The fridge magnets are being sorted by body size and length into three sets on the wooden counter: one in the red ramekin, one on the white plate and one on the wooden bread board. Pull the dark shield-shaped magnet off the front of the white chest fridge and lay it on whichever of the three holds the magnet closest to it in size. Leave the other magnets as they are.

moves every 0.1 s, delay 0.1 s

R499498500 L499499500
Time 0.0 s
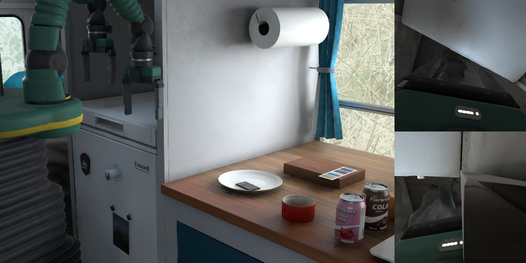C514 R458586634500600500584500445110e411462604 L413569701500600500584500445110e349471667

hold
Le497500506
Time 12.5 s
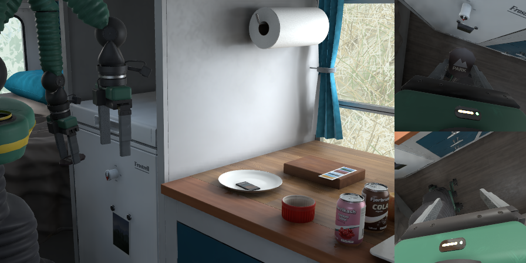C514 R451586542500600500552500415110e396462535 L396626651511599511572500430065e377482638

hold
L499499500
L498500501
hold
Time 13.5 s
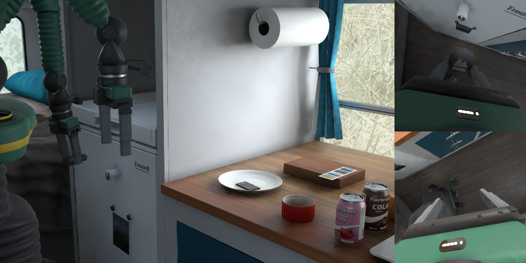C514 R453585540500600500551499414110e397462534 L399627650512599511570499429065e380482638

B530466472
B535459466
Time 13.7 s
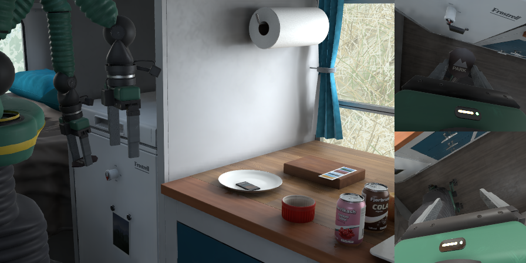C514 R460585533500600499548499412110e404462530 L410627645512599510568499427065e389482634

B539455462
B541453459
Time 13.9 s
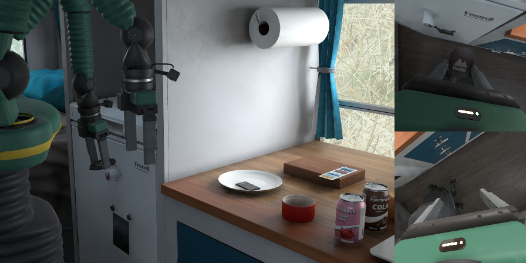C514 R471585522500600500543500410110e413462523 L427627637512599510564500423065e404482627

B542452458
B541453459
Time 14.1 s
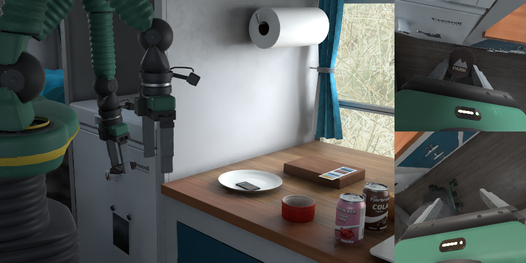C514 R481586509500600500537500407110e423462515 L445627627513599509559500419065e421482619

B539455461
B535460465
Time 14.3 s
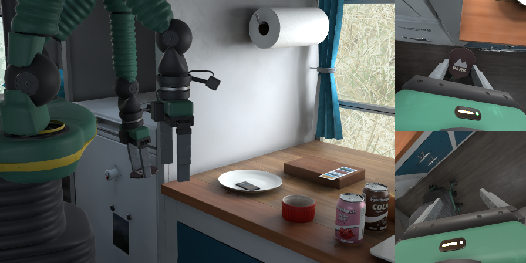C514 R491586497500600500531500405110e433462506 L462627616513599509553500415065e437482610

B530466471
B524473477
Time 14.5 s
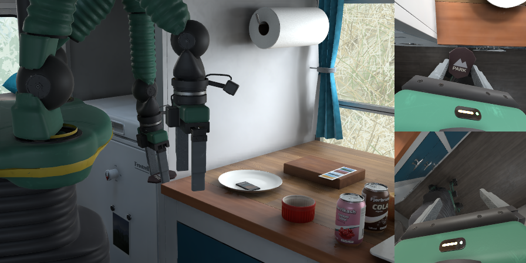C514 R498586486499600500526501403110e441462497 L475627606513599508549501413065e451482602

B517481484
B508491491
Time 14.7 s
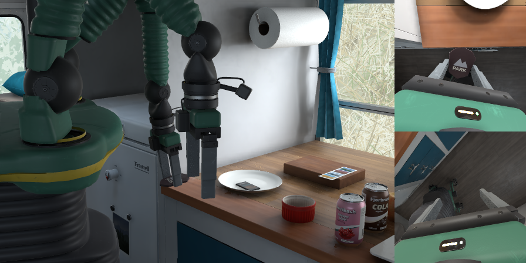C514 R502586478499600501523501403110e446462491 L484627599514599508546501411065e460482595

hold
hold
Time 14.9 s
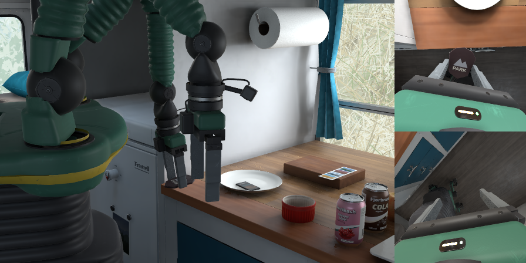C514 R503586476499600501522501402110e448462489 L486627598514599508545501411065e464482593

hold
hold
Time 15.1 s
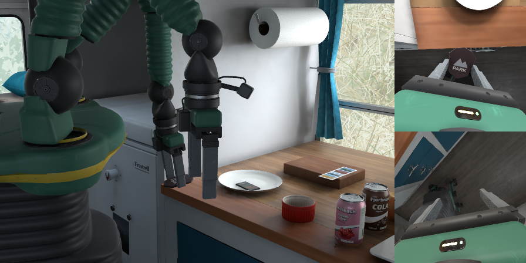C514 R502585478500600500522500402110e447462489 L485627599514599507545500411065e464482593

hold
hold
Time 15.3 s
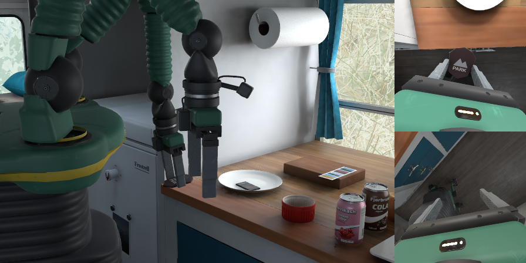C514 R503585478500600500522500402110e448462489 L485627599514599507545500411065e464482593

L499498499
hold
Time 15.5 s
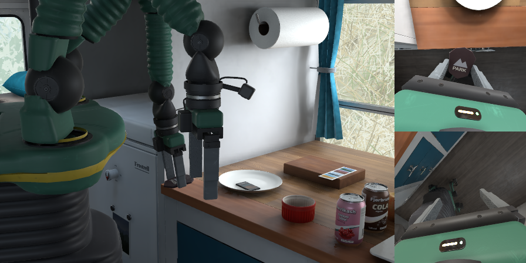C514 R503586477500600500522500402110e448462488 L485627598514599507545500411065e464482592

hold
hold
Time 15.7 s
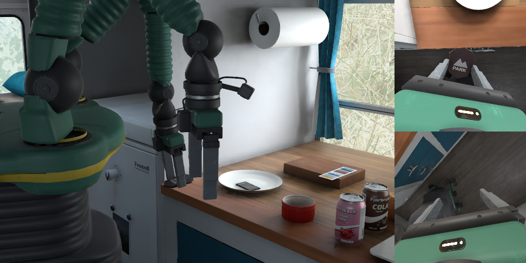C514 R503586477500600500522500402110e448462488 L485627598514599507545500411065e464482592

L509498507500497500500
L520497515499493500500
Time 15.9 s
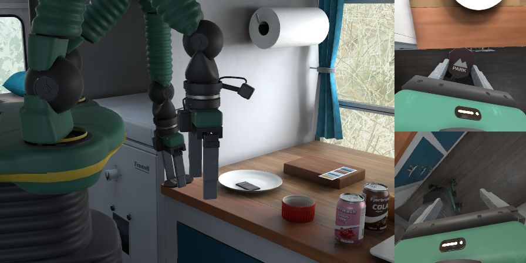C514 R503586477500600500522500402110e448462488 L485627599514599507546500411065e464482592

L531496522499491500500
L537496526499489500500
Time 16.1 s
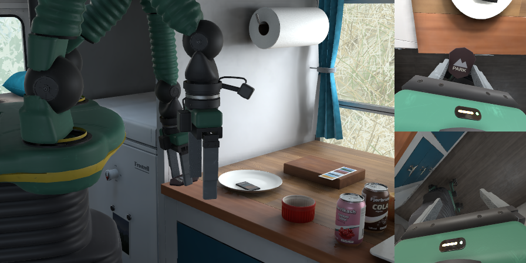C514 R503586477500600500522500402110e448462489 L491626603513599507551500414065e464482592

L540496527499488500500
L541496526499488500500
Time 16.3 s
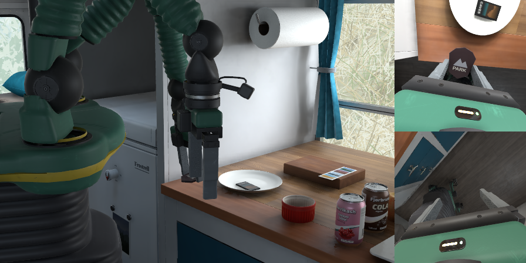C514 R503586477500600500522500402110e448462489 L499626608512599507558499419065e466484592

L542495525499488500500
L542495525499488500500
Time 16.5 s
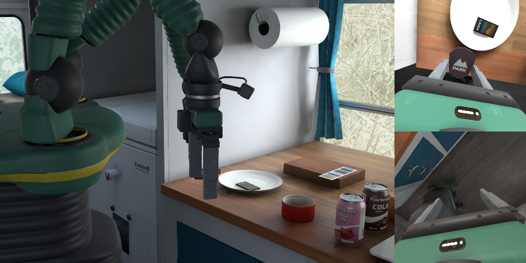C514 R503586477500600500522500402110e448462489 L508625614511599507565499424065e469487590

L542495525499488499500
L542494524498488499500
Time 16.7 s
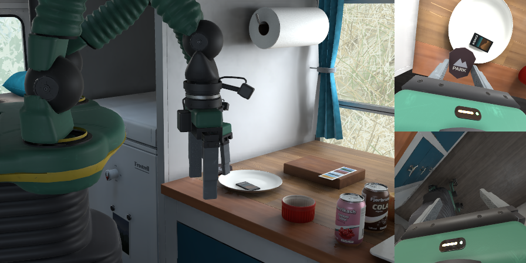C514 R503586477500600500522500402110e448462489 L517624619510599507572498431065e472491589

L541493524498488500500
L541493524499487500500
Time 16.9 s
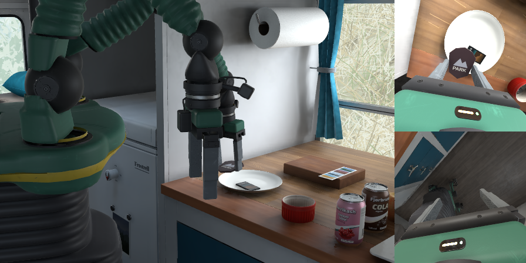C514 R503586477500600500522500402110e448462489 L526623624509599507578497437065e476496590

L542491524499487499500
L540490523499487499500
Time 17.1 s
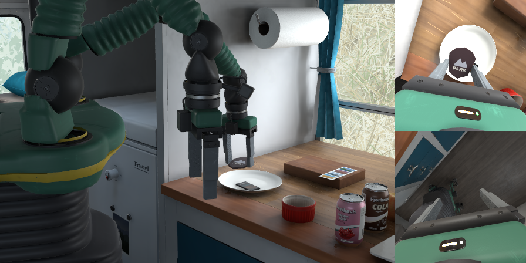C514 R503586477500600500522500402110e448462489 L535622629507600507584498446065e479502591

L533489520499489499500
L524490515499491499500
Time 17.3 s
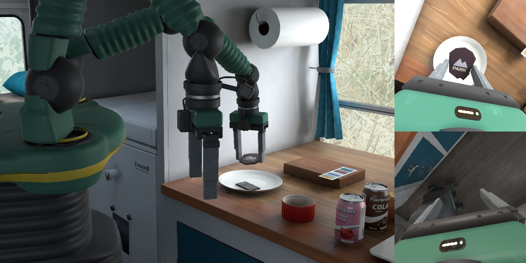C514 R503586477500600500522500402110e448462489 L543620634506600507589497454065e482509594

L513493509
hold
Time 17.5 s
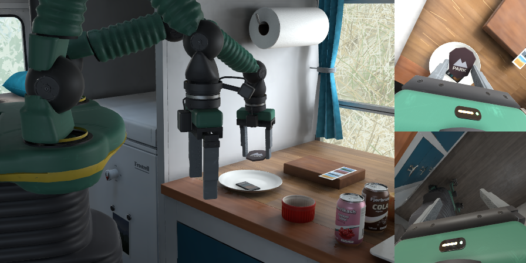C514 R503586477500600500522500402110e448462489 L548618637506600506591497459065e484514596

hold
hold
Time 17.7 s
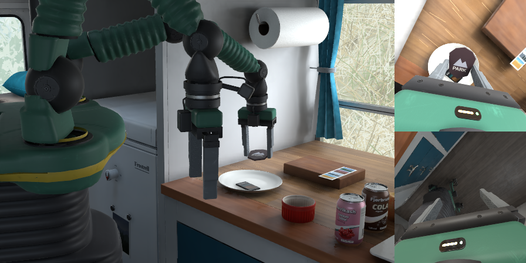C514 R503586477500600500522500402110e448462489 L548618638507600506591496459065e484515597

hold
L499517497501500501500
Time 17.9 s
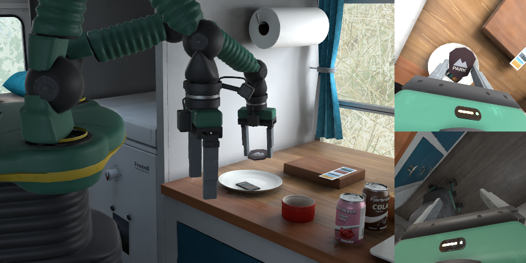C514 R503585477500600500522500402110e448462489 L548618637507600506591496459065e484515597

L499534495501500502500
L500538496
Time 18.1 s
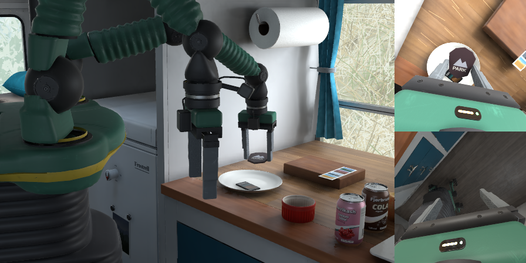C514 R503585477500600500522500402110e448462489 L548623637505600507591498459065e484517597

L500530498501501500500
L499521500
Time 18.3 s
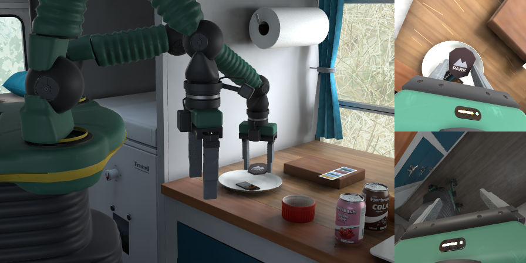C514 R503586477500600500522500402110e448462489 L549631636504600507591499459065e486523597

L498513500
L499506500
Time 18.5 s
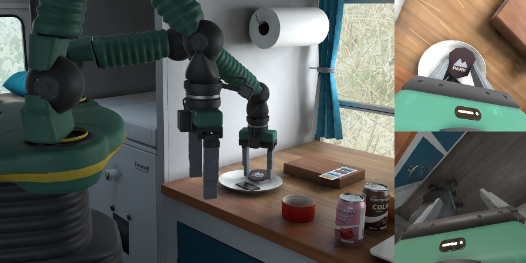C514 R503586477500600500522500402110e448462489 L549636636504600508591499458065e486527598

L500502500
L499500500
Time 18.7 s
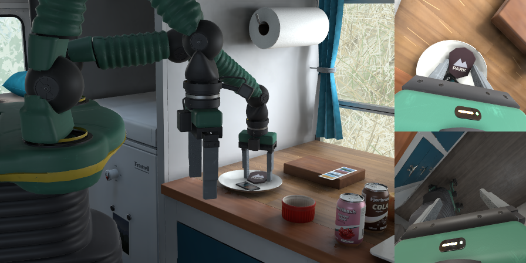C514 R503585477500600500522500402110e448462489 L549637636505600508591499458065e487528598

hold
hold
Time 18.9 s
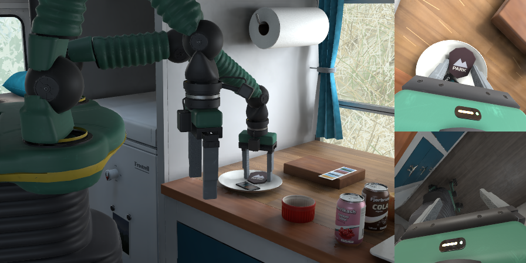C514 R503586477500600500522500402110e448462489 L549637636505600508591499458065e487528598

L499499500
L499499500500500500511
hold
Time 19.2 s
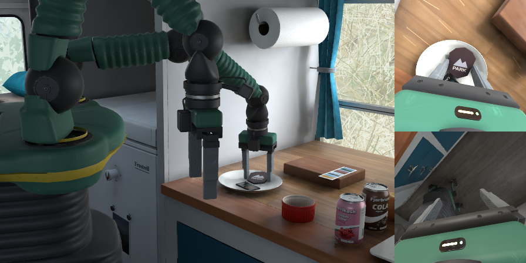C514 R503585477500600500522500402110e448462489 L549637636505600508591499458065e487528598

hold
hold
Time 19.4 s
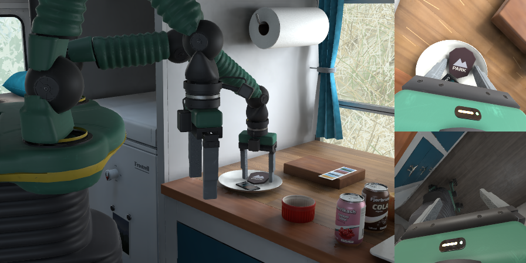C514 R503586477500600500522500402110e448462489 L549637636505600508591499458076e487528598

L499497500
L498493500
L498486499499500500507
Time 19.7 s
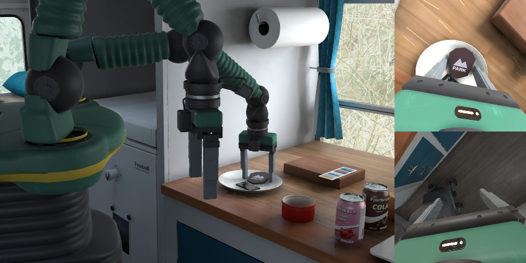C514 R503586477500600500522500402110e448462489 L549637636505600508591499458076e487528598

L499472495498500501500
L499460490496500503515
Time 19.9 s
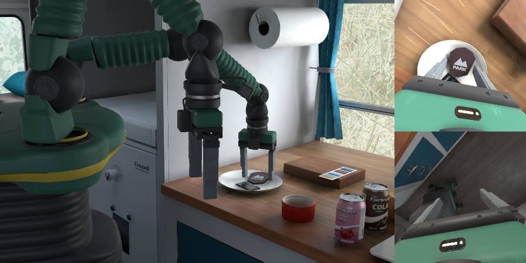C514 R503586477500600500522500402110e448462489 L549635636505600507591499458077e486526598

L500453482496500503500
L501453475496500503504
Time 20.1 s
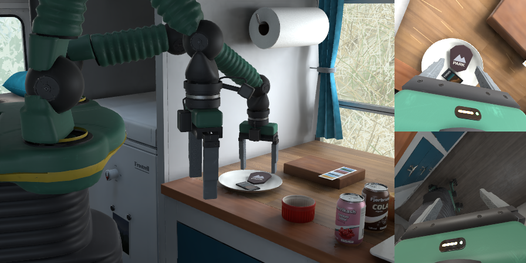C514 R503586477500600500522500402110e448462489 L549627634503600505591499458092e486521597

L501461474496500502500
L500471479497500502500
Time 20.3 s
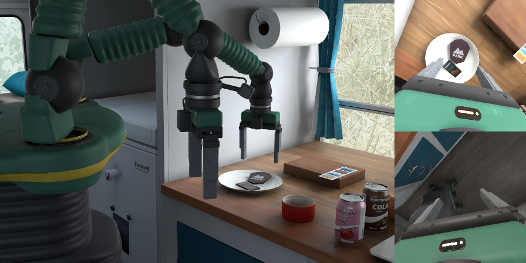C514 R503585477500600500522500402110e448462489 L549617629502600502591499458096e484516595

L499484488
hold
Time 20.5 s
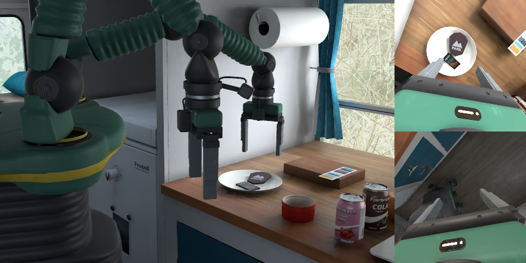C514 R503586477500600500522500402110e448462489 L549611624501600500591500458096e483512593

L499498500
hold
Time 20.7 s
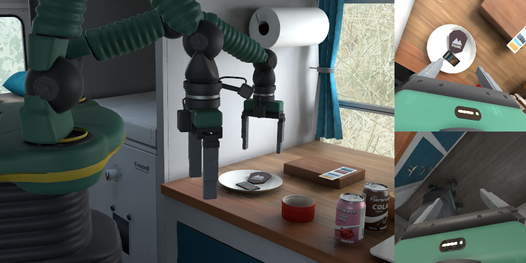C514 R503586477500600500522500402110e448462489 L549610623500600500591500458096e483512593

hold
hold
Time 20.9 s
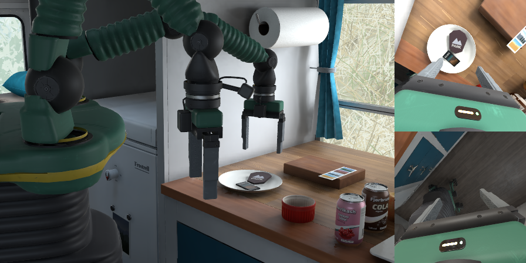C514 R503586477500600500522500402110e448462489 L549610623500600500591500458096e483512593

L499499500
hold
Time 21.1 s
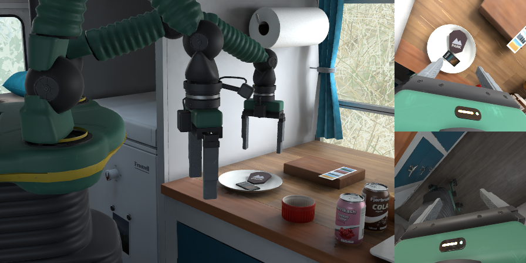C514 R503586477500600500522500402110e448462489 L549610623500600500591500458096e483512593

hold
hold
